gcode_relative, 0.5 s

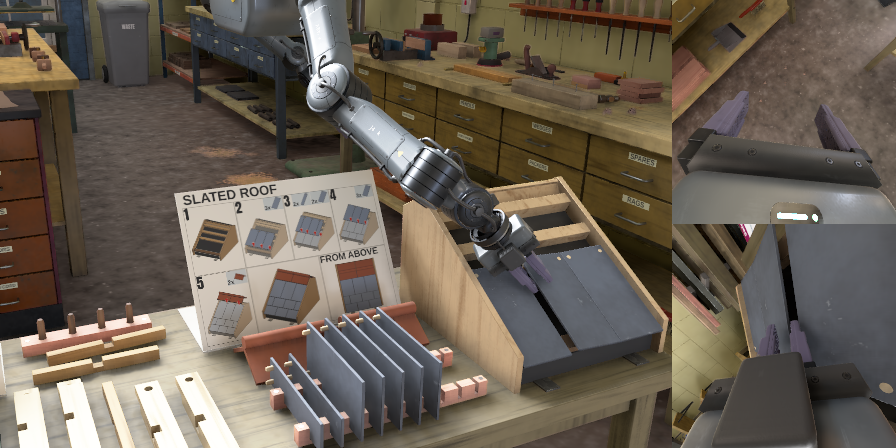R 217 -796 136, 69 -11 -71, -64 37 -68, 20. L 429 381 140, 55 -38 -74, -75 -61 -25, 94. Base. Camera -598 -1732 671, 39 85 -35, 91 -41 1

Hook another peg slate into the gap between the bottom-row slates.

T1 G91 G1 X-1.5 Y-3.5 Z20.0 A0.8 B13.9 C7.9 S16.1
